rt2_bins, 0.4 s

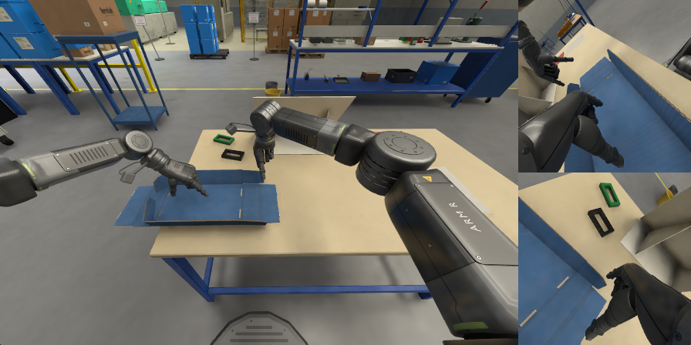R 589 -6 93, -38 -7 -92, 91 12 -39, 71, tips 15 -12 123, 15 104 124, 6 44 74, -10 40 66, -21 39 59. L 510 246 52, 0 0 -100, 0 100 0, 71, tips 15 12 123, 15 -104 124, 6 -44 74, -10 -40 67, -21 -39 60. Base. Head 0 39. Camera 123 2 534, 72 0 -70, 0 -100 0

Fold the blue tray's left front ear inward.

0 128 127 103 128 128 128 67 128 128 128 128 128 128 128 128 128 128 128 128 128 128 128 128 128 107 127 128 129 67 128 128 128 128 128 128 128 128 128 128 128 128 128 128 128 128 128 128 128 128
